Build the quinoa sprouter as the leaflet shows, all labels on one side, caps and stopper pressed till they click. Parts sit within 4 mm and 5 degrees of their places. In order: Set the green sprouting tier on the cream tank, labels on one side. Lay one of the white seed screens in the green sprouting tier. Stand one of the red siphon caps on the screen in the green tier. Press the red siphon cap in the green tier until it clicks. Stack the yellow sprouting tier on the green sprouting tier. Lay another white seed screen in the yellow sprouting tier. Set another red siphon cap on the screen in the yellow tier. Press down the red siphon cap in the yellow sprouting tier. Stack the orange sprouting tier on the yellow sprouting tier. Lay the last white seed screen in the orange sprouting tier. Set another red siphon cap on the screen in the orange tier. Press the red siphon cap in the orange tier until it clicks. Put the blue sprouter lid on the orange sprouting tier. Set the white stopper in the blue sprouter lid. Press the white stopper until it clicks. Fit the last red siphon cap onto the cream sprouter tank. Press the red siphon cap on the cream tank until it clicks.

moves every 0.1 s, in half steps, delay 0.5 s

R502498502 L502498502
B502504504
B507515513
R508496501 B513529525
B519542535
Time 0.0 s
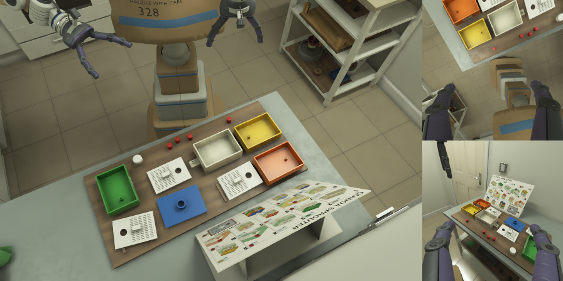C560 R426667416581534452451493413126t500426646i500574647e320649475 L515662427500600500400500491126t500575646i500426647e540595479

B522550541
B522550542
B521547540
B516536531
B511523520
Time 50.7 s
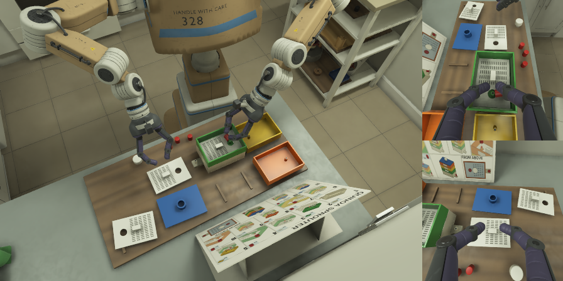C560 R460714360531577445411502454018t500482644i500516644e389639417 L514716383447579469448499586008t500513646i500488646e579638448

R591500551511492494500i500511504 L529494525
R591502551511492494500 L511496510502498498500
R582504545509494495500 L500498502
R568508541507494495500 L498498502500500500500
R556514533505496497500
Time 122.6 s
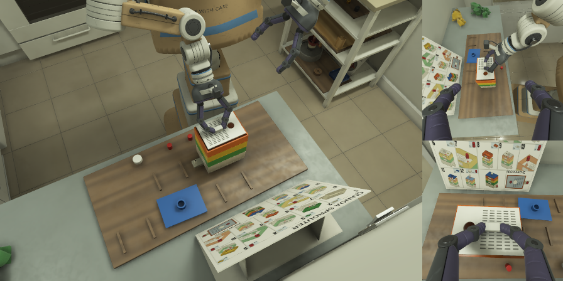C560 R502701378526579444410499457019t500482645i500518645e435623415 L535649403440575472458500591112t500565646i500436647e594602484

R497516504
R498516502
R498514502
R498512502
R498510502
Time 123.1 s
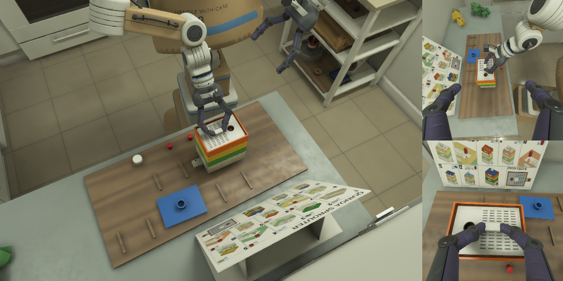C560 R502705378526579444410499457019t500482645i500518645e436626414 L535649403440575472458500591112t500565646i500436647e594602484

R498506502
hold
hold
Rt500516494i500475489
Rt500505498i500491497
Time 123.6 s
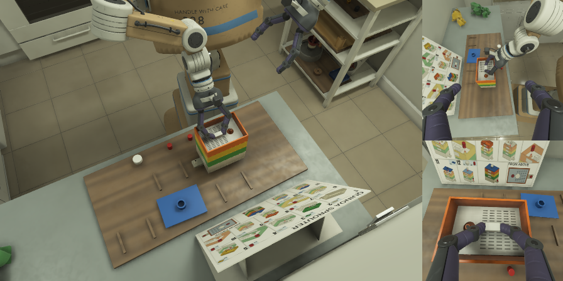C560 R502710378526579444410499457019t500482645i500518645e437628412 L535649403440575472458500591112t500565646i500436647e594602484

R497494504t500499500i500501500
R495472505t500499500i500501500
R486448510500498500500
R459448530502488502500e443462513
R430466548504478503500e407470510
R417484554506470503500
R417498552505466505500t500499500i500501500
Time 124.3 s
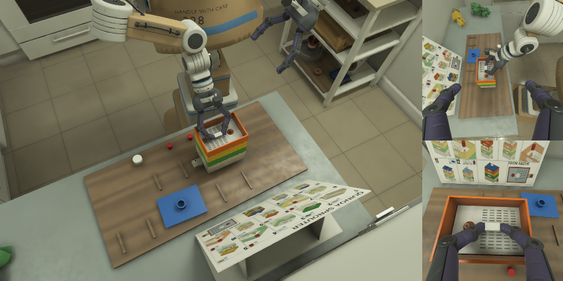C560 R502710378526579444410499457023t500480645i500519646e437629412 L535649403440575472458500591112t500565646i500436647e594602484

R426522547507462505500t500498501i500502501
R441546539507462505500i500503501
R461572526507462505500t500498501
R482588513505466505500
R493596505506474503500
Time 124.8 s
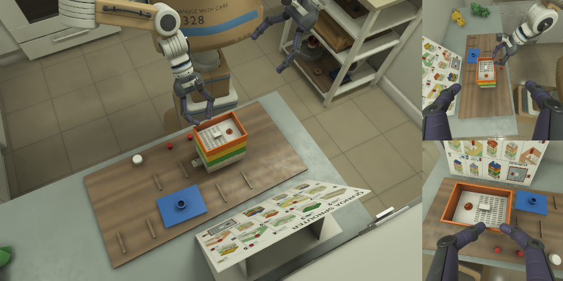C560 R488701388534580451418499442023t500480645i500519645e420622415 L535649404440575472458500591112t500565646i500436647e594602484

R497592504504482501500e486572486
R499580504502490500500e498558488
R499566504e502550490
R499540504e501534494
Re500512498
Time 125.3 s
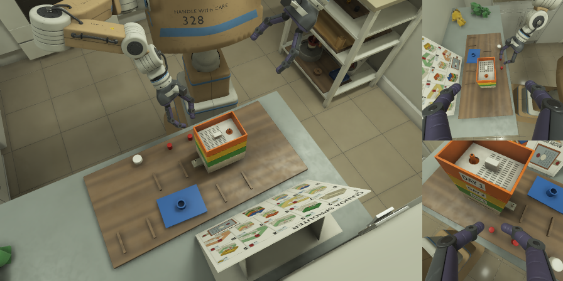C560 R477718394543584468441499419028t500477646i500522646e397636414 L535649403440575472458500591112t500565646i500436647e594602484

R500498502498500500500
hold
hold
hold
hold
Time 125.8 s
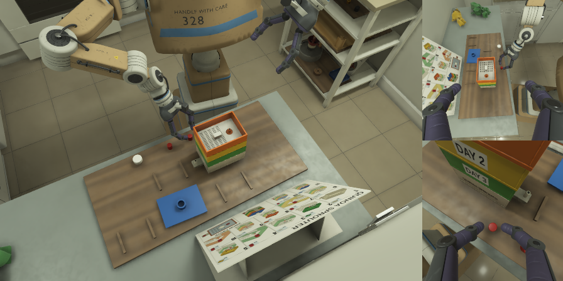C560 R477735395545585472446500416028t500477646i500522646e396651411 L535649403440575472458500591112t500565646i500436647e594602484

R502496502
R504496503
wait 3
R500514502
R502530500
R502530500
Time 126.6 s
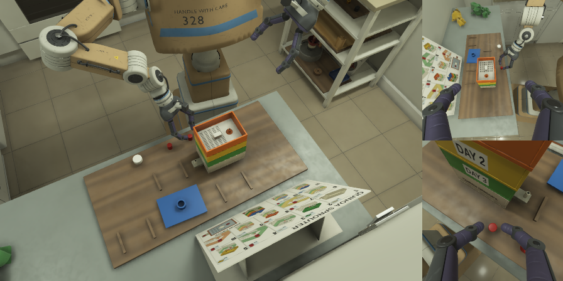C560 R477735395545585471446500416028t500477646i500522646e396651411 L535649403440575472458500591112t500565646i500436647e594602484

R500520502
R499508504
R499502504
hold
hold
Rt500506500i500495500
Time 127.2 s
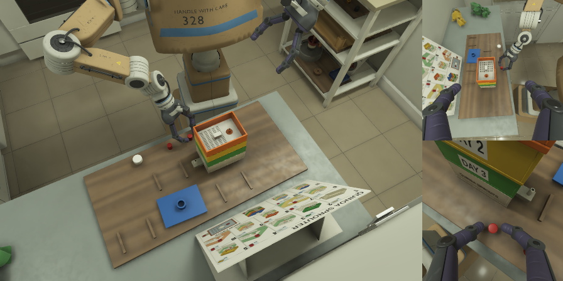C560 R478740394545585471446500416028t500477646i500522646e397654410 L535649403440575472458500591112t500565646i500436647e594602484

Rt500502500i500498500
Rt500507498i500490497
Rt500505500i500495500
hold
Rt500499500i500501500
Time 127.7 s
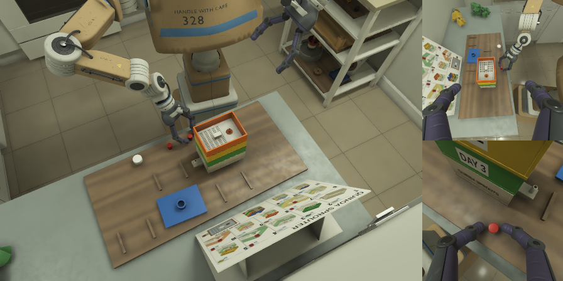C560 R477742395545585471446500416028t500477646i500522646e397655410 L535649403440575472458500591112t500565646i500436647e594602484

Rt500504497i500491496
Rt500510495i500483492
R500492502t500513495i500481492
R500470502
R500444502t500513495
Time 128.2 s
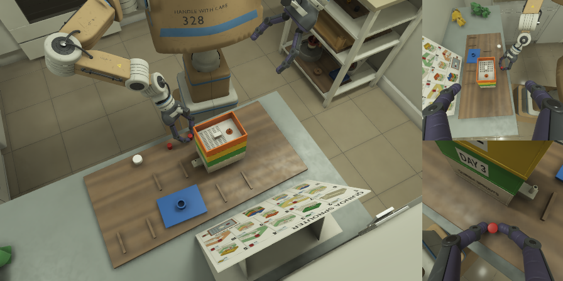C560 R477741395545585471446500416015t500484646i500516646e397655410 L535649403440575472458500591112t500565646i500436647e594602484

R502420502
R502406502i500482493e496432514
R500392502500498500500e495424521
R500388500502496500500e490428527
R507388497502492500500
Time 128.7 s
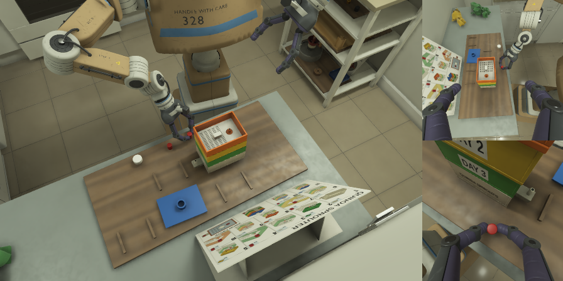C560 R477738395545585471446500416011t500485645i500513644e397654410 L535649403440575472458500591112t500565646i500436647e594602484

R521390493500486500500
R551416484500482502500
R579444474500480502500
R594476468500482500500
R598498467500482500500
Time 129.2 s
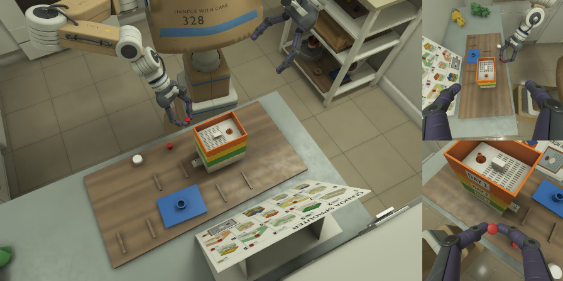C560 R477712394546584472448500415011t500485645i500513645e394637415 L535649403440575472458500591112t500565646i500436647e594602484

R588512471500484498500
R577516474498488498500
R556522480498494498500e558512489
R538524488498496498500e544516491
R519516495
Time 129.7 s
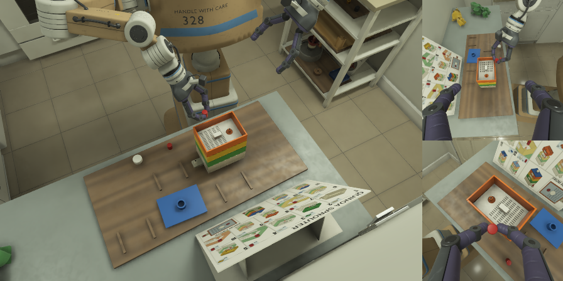C560 R495697388549585480462501408011t500485645i500513645e405628414 L535649403440575472458500591112t500565646i500436647e593602484

R504506501
R498500502
hold
hold
R500504502500500502500
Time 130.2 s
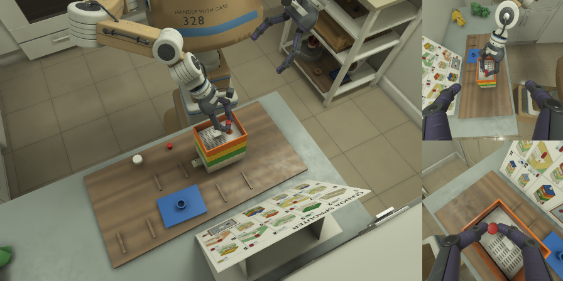C560 R511703383551585485470501405011t500485645i500513645e423631410 L535649403440575472458500591112t500565646i500436647e594602484

R502510502499500504500
R502512502499500504500
R500510502
R498514502
R498516502
R498516502
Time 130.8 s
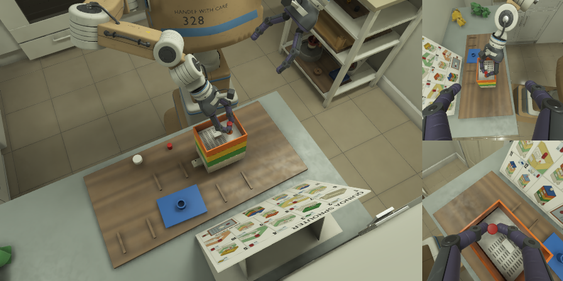C560 R511704382551585484470501405011t500485645i500513645e424632410 L535649403440575472458500591112t500565646i500436647e594602484

R499514504
R499508504
hold
hold
Rt500506498i500490496
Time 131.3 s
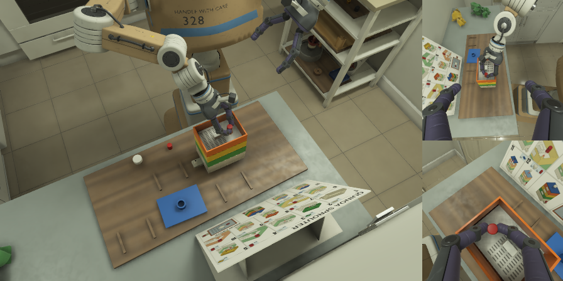C560 R511708382549586484470500405011t500485645i500513645e425634409 L535649403440575472458500591112t500565646i500436647e594602484

Rt500501500i500499500
Rt500498500i500502500
Rt500498500i500502500
hold
Rt500499500i500501500
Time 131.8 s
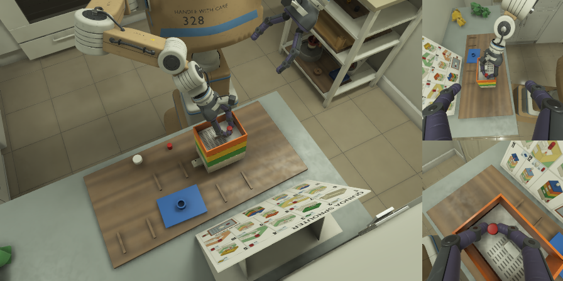C560 R511710382549586484470500405011t500485645i500513645e425635408 L535649403440575472458500591112t500565646i500436647e594602484

R500492502
R498484502i500501500
R497476504t500499500i500502500
R495474505t500498501i500503501
R495478503
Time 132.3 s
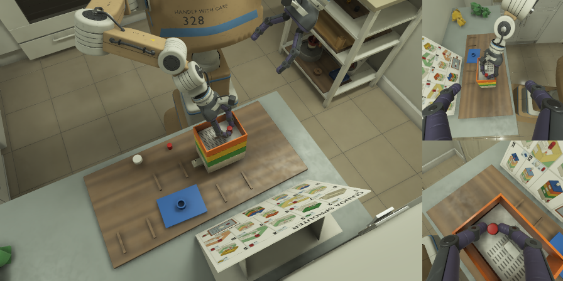C560 R511710382549586484470500405016t500483645i500516645e425635408 L535649403440575472458500591112t500565646i500436647e594602484

Rt500498501
Rt500499500
hold
Ri500501500
R499496504
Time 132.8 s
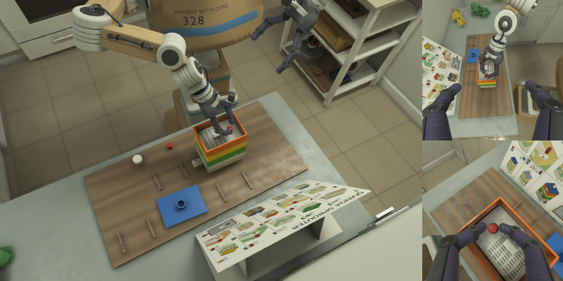C560 R511706383549585484470500405020t500481646i500518646e425633409 L535649403440575472458500591112t500565646i500436647e594602484

Rt500505500i500496500
hold
Rt500505500
Rt500505500i500495500
Rt500505500
Rt500505500i500495500
Rt500505500i500495500
Rt500505500i500495500
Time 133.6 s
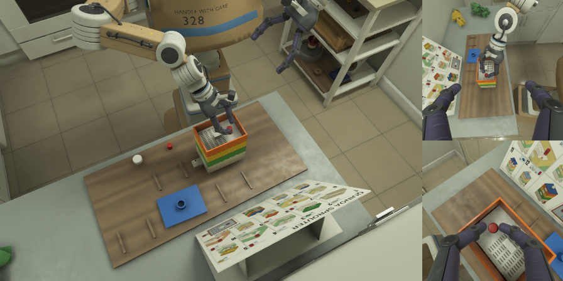C560 R511705383549586484470500405017t500483646i500517646e424632409 L535649403440575472458500591112t500565646i500436647e594602484

Rt500505500i500495500
Ri500495500
R498500502t500503499i500496499
R500506500t500511495i500484492
R502514500t500506497i500491496
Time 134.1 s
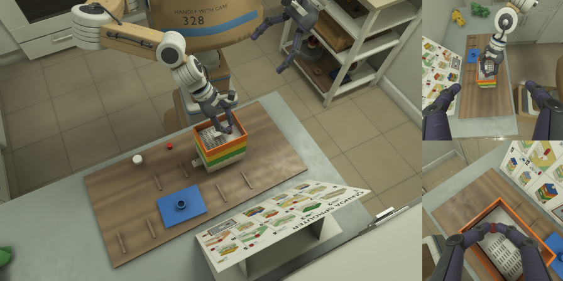C560 R511705383549586484470500405004t500491646i500511647e424632409 L535649403440575472458500591112t500565646i500436647e594602484

R502518500t500508497i500489495
R500520500t500516491i500476487
R500522500t500525485i500465477
R500524500
hold
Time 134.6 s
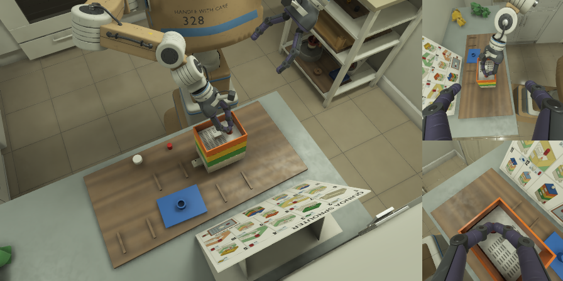C560 R511705382550585484470500405000t500494646i500507647e425632409 L535649403440575472458500591112t500565646i500436647e594602484

hold
R496504499500500502500t500520488i500469481
R494490501500500500500t500506495i500486491
R494490501t500489500i500507499
R495496505t500484501i500515501
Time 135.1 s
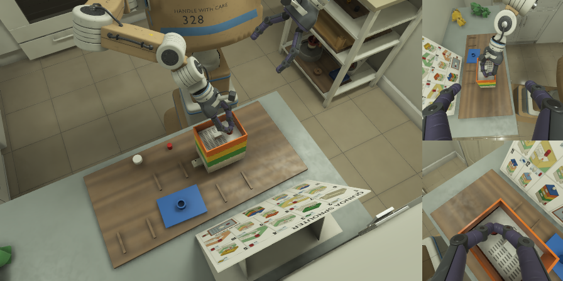C560 R512706383551585484470500405000t500496645i500506646e425633409 L535649404440575472458500591112t500565646i500436647e593602483

R497510506
R499522506
R500522502
R500514502t500499500
R500506502
hold
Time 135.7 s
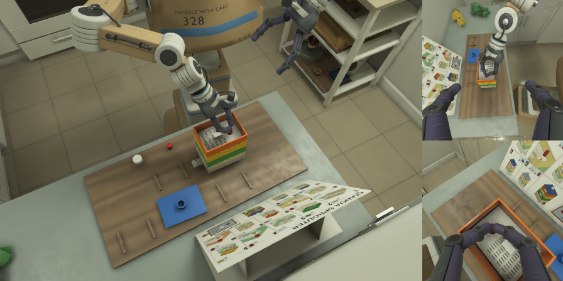C560 R511705382551585484470500405006t500487645i500510645e424633409 L535649403440575472458500591112t500565646i500436647e594602484

hold
hold
hold
R498498502
hold
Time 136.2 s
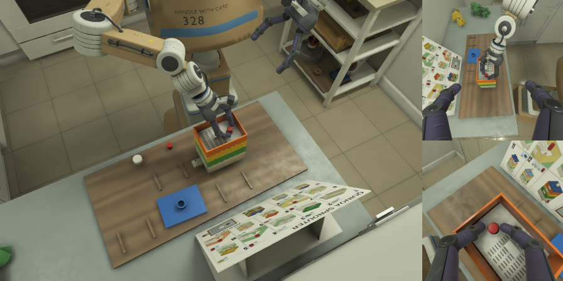C560 R511710382551585484470500405024t500479646i500520647e424636408 L535649403440575472458500591112t500565646i500436647e594602484

hold
hold
Rt500505500i500495500
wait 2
Rt500505500i500495500
Rt500502499i500497499
Rt500506498i500491497
Rt500508496i500486494
Rt500506498i500491496
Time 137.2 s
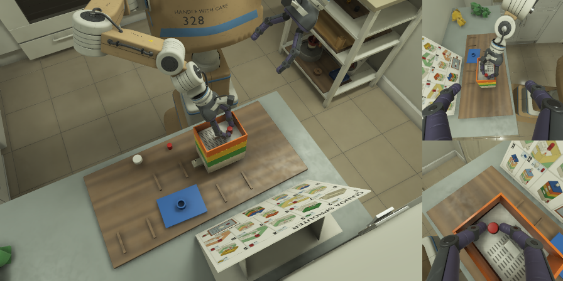C560 R511710382551585484470500405018t500483646i500518647e424636408 L535649403440575472458500591112t500565646i500436647e594602484

R497496504t500507498i500490497
R497494504
R498492502
Ri500490496
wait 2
R499494504
R499492504
hold
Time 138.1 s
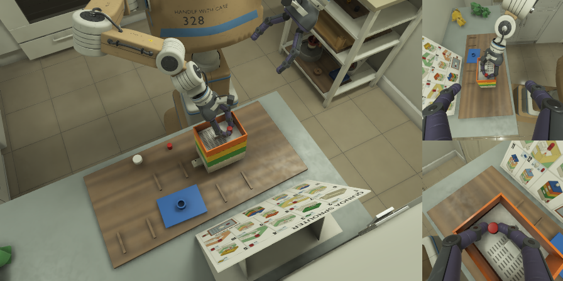C560 R511710382551585484470500405013t500485646i500515647e424635408 L535649403440575472458500591112t500565646i500436647e594602484

hold
hold
R502500500
R504502501
R502504502
R500504502
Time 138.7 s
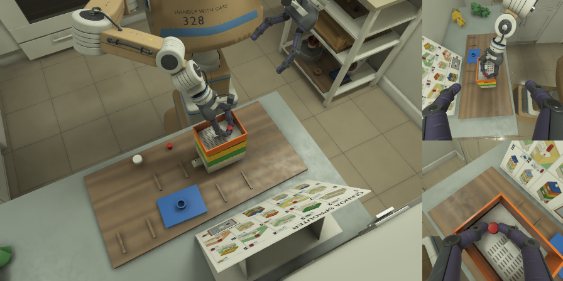C560 R511709383551585484470500405013t500485646i500515647e424635408 L535649403440575472458500591112t500565646i500436647e594602484

hold
Rt500507497i500489496
Rt500506497i500490496
Rt500507497i500489496
Rt500506498i500491497
Rt500502499i500497499
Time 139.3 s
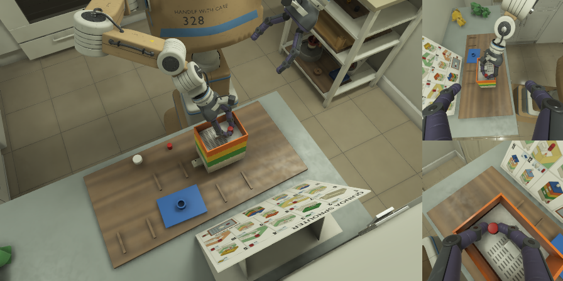C560 R512710382551585484470500405013t500485646i500515646e425636408 L535649403440575472458500591112t500565646i500436647e594602484

Rt500499500i500501500
Rt500497500i500503500
Rt500495500i500505500
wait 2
Ri500504501
R498494502t500498501
R498470502i500504501
R500446502t500500501
R499456504i500500499
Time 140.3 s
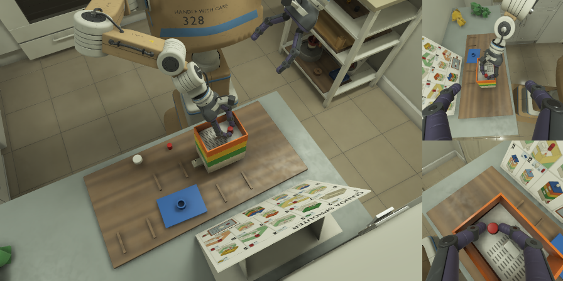C560 R512710382551585484470500405021t500480645i500518646e425636408 L535649403440575472458500591112t500565646i500436647e594602484

Ri500499500
hold
hold
R485484481500504500500t500491500i500508500
R466474460498508498500
R448478441499512496500
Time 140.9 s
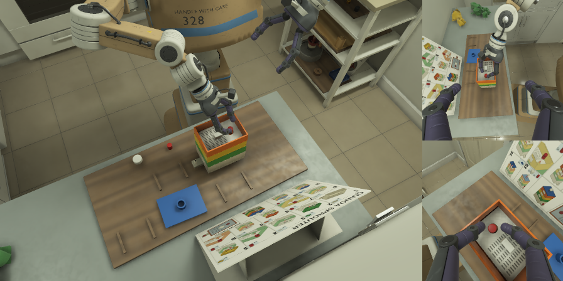C560 R512703382551585484470500405025t500479646i500521646e424632410 L535649403440575472458500591112t500565646i500436647e594602484

R438488430497516495500
R435494423497520495500
R434496419495524495500
R432496417495528493500
R431498420493530493500
